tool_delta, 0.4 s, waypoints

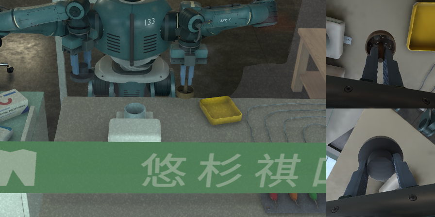R -230 870 1527, 0 100 1, 64 -1 77, 40. L 105 877 1477, -1 100 0, 100 1 8, 10. Base. Camera 1032, 2 56 83, 100 -4 0

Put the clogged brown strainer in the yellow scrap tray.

R500500500500500500490 L537623540499501500490 B500500500
